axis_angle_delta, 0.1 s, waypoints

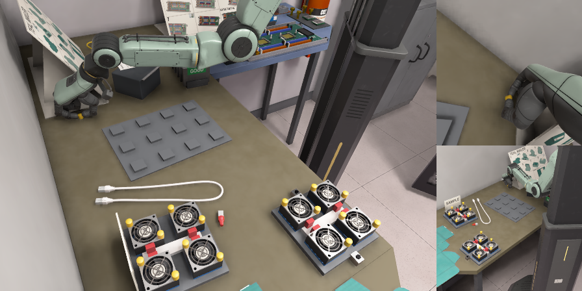R 680 216 1, 9 -24 -97, 92 39 -1, 0, tips 23 41 127, 25 69 130, 8 52 84, -13 48 74. Base. Camera 166 867 594, 9 -72 -69, -98 -18 5

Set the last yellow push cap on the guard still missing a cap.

position: 0.0 0.0 0.2; gripper: 0.0; thumb: 0.1 0.4 -0.1; index: 0.1 -0.4 -0.2; middle: 0.0 0.0 -0.4; ring: 0.0 0.1 -0.3
base: 0.0 0.0 0.0
